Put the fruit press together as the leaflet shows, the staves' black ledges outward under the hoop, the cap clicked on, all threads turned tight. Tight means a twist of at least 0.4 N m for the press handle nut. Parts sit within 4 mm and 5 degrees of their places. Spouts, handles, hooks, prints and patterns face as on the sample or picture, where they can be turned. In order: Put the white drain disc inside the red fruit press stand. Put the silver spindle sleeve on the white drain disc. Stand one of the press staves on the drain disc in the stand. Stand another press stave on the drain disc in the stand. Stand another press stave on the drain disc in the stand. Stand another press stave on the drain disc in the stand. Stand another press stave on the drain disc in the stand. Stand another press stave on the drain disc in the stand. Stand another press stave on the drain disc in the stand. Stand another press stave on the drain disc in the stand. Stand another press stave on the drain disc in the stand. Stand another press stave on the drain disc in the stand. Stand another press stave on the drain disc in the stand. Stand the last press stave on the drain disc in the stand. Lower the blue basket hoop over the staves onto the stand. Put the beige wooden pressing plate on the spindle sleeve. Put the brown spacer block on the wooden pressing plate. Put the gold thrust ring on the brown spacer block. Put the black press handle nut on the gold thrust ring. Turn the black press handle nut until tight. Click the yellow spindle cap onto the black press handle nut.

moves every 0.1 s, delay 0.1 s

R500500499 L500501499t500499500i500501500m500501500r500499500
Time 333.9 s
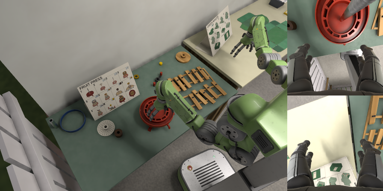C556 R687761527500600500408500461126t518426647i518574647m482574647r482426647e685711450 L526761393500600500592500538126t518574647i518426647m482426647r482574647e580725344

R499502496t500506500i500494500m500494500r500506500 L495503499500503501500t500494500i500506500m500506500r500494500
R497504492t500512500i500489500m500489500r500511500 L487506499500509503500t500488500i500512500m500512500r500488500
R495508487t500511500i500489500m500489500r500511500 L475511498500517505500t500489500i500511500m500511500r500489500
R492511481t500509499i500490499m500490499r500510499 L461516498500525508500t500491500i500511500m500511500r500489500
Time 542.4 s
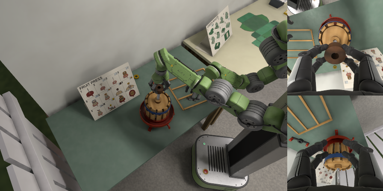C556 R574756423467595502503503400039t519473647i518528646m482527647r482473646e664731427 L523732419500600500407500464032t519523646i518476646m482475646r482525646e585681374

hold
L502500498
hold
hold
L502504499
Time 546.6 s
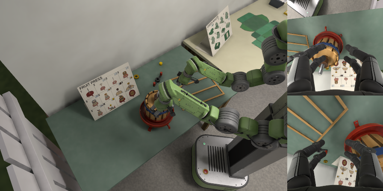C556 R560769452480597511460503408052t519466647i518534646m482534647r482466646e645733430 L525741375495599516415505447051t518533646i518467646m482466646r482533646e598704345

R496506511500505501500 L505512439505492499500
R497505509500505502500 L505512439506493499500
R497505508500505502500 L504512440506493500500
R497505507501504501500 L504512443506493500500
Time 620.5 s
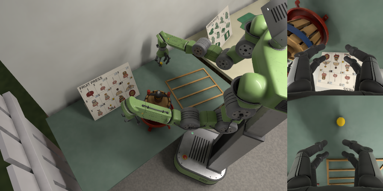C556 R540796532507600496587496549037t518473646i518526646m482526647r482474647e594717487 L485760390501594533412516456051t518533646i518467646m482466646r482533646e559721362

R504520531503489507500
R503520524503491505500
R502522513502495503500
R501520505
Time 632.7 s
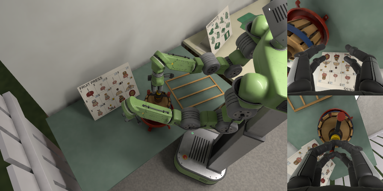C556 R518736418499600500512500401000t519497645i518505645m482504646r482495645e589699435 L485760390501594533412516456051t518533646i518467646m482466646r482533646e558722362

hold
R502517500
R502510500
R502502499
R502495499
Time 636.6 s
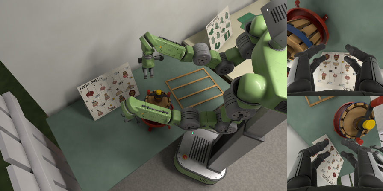C556 R506728444500600500512500401031t518477646i518523647m482523647r482477647e580691446 L485760390501594533412516456051t518533646i518467646m482466646r482533646e559722362

done
